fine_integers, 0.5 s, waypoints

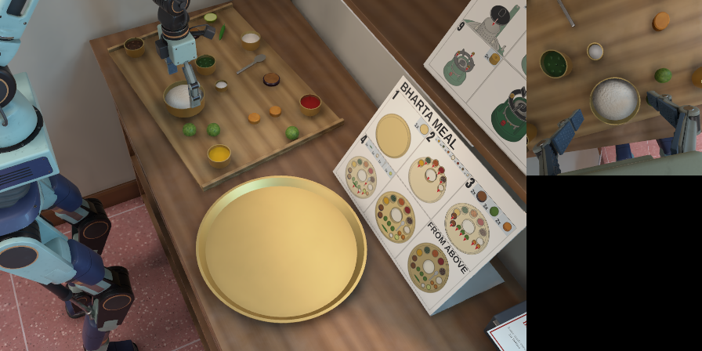R 451 103 76, -1 1 -100, 8 -100 -1, 130. Base. Camera 181 -1020 1151, 25 56 -79, 91 -41 -1
45145,10304,7620,-31255,-1292,80,12999,0,0,0

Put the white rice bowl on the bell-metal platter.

45215,10387,3292,-31298,-1298,-15,13000,14,5,3
